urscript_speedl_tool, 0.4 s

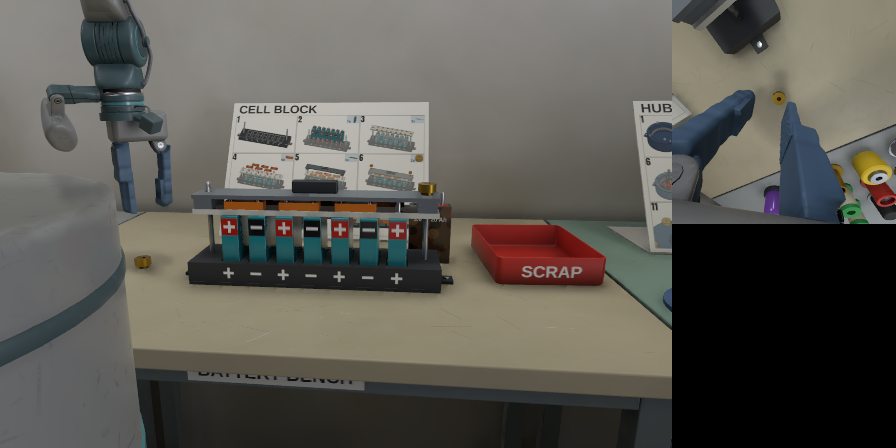R -327 167 798, 1 100 0, -81 0 -59, 37. Base. Camera 1079, 0 25 97, 100 1 0

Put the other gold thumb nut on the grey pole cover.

speedl(in_tool([-0.019, 0.020, 0.132, 0.00, 0.01, -0.21]), a=5)
rq_move(151)
set_base([0.000, 0.000, 0.000])
